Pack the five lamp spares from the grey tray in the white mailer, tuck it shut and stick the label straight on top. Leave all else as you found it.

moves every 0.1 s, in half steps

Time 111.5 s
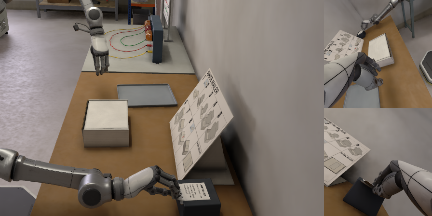C527 R518674457582556512555417508000t517540635i525555636m507556635r488554632e379648461 L435651635495599511457488589022t517457634i526415637m506422639r488427632e382540697

Rt502515495i498491497r500496498 Lt512443472i502435472m499425483r494428484
Rt501515495i498492497 Lt509459473m498438472r493433473
Rt501515495r500497499 Li500482485m498470481r495459474
Rt501514495 Lt502493493i500491491m499489490
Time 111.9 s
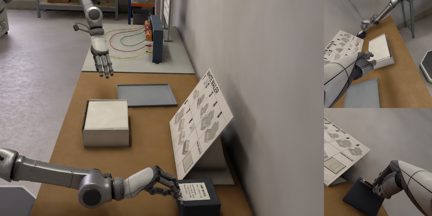C527 R518674457582556512555417508000t517541634i525554636m507555635r488553632e379648461 L435651635495599511457488589036t530398604i528350609m505341616r482347609e382540696

Rt501514495 Lt501496496m500494494r499494494
Rt501515495i498491497r501496498 Lm500494494
Rt501515495e508506513
Rt501515495e509514524
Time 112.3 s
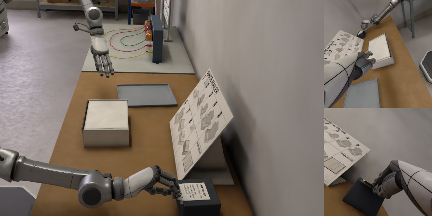C527 R518674457582556512555417508000t517541634i526554636m507555635r489553632e379649462 L435651635495599511457488589039t530395601i529346605m505335610r481343605e382540697

Rt501515495e511516528
Rt501515495e513516530
Rt501515495e514514531
Rt501515495e516512532
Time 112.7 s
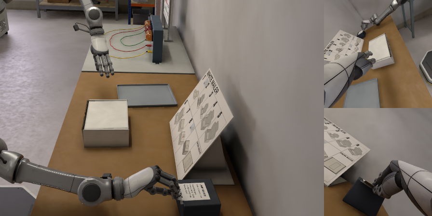C527 R518674457582556512555417508000t517541634i526554636m507555635r489553632e380652467 L435651635495599511457488589038t531395601i529346605m505335610r481343605e382540696

Rt501515495i497492497e516512532
Rt502515495e518510533
Rt502515495e519508534
Rt501515495e519506534
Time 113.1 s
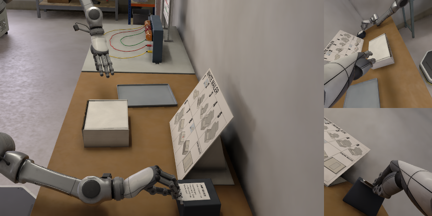C527 R518674457582556512555417508000t517541634i525554636m507555635r489553632e382655473 L435651635495599511457488589038t531395601i529346605m505335610r481343605e382539696

R492492504t502515495
R482482504t502515495
R474468501t501515495
R473458500t501514495r500498499
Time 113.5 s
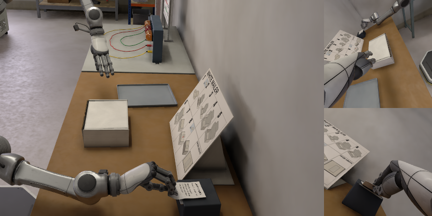C527 R515671457582556511556417508000t517543634i525554636m507556635r489550631e379657472 L435651635495599511457488589038t531395601i529346605m505335610r481343605e382539697

R476444499t501514495
R480430500t501514495
R481422506t501514495
R479418514t501514495
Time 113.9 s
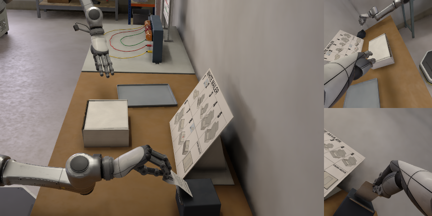C527 R510655458582556511556417508000t517543634i525554636m507556635r489550630e372655463 L435651635495599511457488589038t531395601i529346605m505335610r481343605e382540697

R468434539500500497500t501514495
R456458569501500496500t501514495
R448482589502500494500t501514495i498493497
R448494596500500493500t501514495
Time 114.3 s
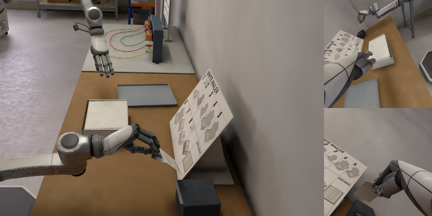C527 R501648472584554511553416507000t517543634i525554636m507556635r489550630e363657459 L435651635495599511457488589038t531395601i529346605m505335610r481343605e382540697

R448498596t501513495
R448500596501500496500t501513495m499496498
R448500596502500494500t500513495e469540542
R448498596500500493500t500513495e472538544
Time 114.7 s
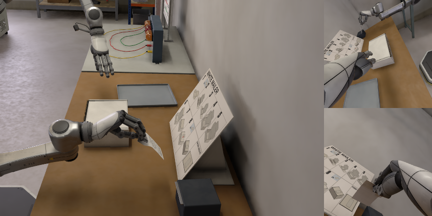C527 R490647493586551510550414506000t517543634i525555636m506556635r489550630e354666466 L435651635495599511457488589038t531395601i529346605m505335610r481343605e382540696

R448498596t500513495e474536548
R448500596501500496500t500513495e474538555
R448498596502500494500t500513495e476538559
R446500595499500494500t500513495e474536565
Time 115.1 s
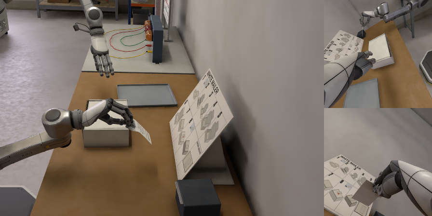C527 R479647514588547510547412505000t517543634i525555636m506556635r489550630e348674477 L435651636495599511457488589038t531395601i529346605m505335610r481343605e382540696

R448498596499500494500t500513495e473534570
R449498594502500494500t500513495
R449498594502500494500t500513495
R448500593t499513495e469522574
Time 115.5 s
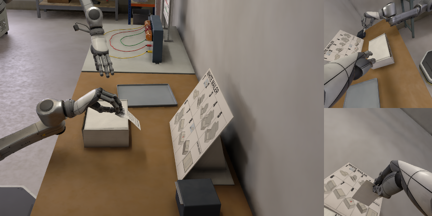C527 R468647534589544509544410505000t517543634i525554636m506556635r489550630e340682494 L435651636495599511457488589038t531395601i529346605m505335610r481343605e382540696

R448498593501500496500t499513495e478512543
R448500593501500496500t499513495e491504516 L500498497
R448500593499498494500t499513495e504500498 L507502490500502500500
R449500592499498494500t499512495e512500501 L516508482500506500500e522524494
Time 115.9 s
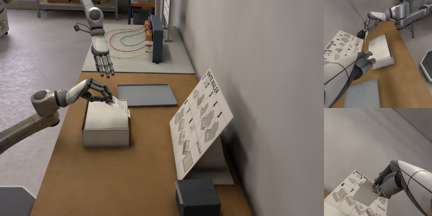C527 R456647555591541509540409505000t517543634i525554636m506556635r489550630e337683500 L436652635495599511458488590038t531395601i529346605m505335610r481343605e383540696

R450502593502500494500t499512495e516500509 L532516467500512500500e538544489
R452504591t499513495e524498508 L549524452500516500500e553560480
R462508571500498497500t499513496e521498506 L546524452500516500500e551556476
R476514542500498497500t499513496e511500506 L532516464498512499500
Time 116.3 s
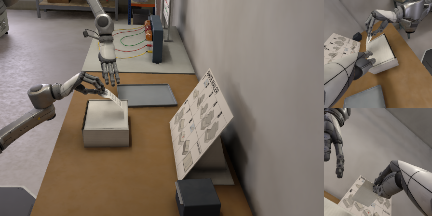C527 R448648572592538509538407504000t517543634i525554636m506556635r489550630e340684503 L445657626495599512468487594038t531395601i529346605m505335610r481343605e393550692

R484512521t498513496e502500504 L516506479500506497500
Rt498513495
Rt498512495
R500500497t498512495
